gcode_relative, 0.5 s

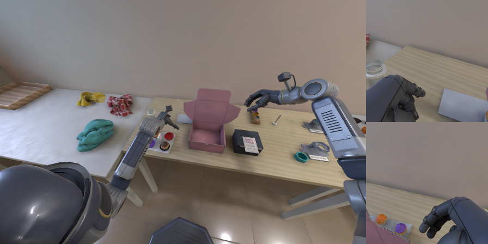R 664 -133 215, -8 57 -82, 99 13 0, 26, tips 15 26 124, 23 67 125, 6 67 125, -10 40 66, -21 39 59. L 586 243 72, 51 -44 -74, -68 -74 -3, 69, tips 15 12 123, 15 -101 125, 6 -44 74, -10 -40 66, -21 -39 60. Base. Camera 112 25 578, 68 22 -70, 31 -95 0

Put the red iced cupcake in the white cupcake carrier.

T1 G91 G1 X0.0 Y0.0 Z0.0 A0.0 B0.0 C0.0 S25.9
T2 G91 G1 X68.3 Y3.9 Z-12.0 A1.4 B3.1 C-19.5 S69.8
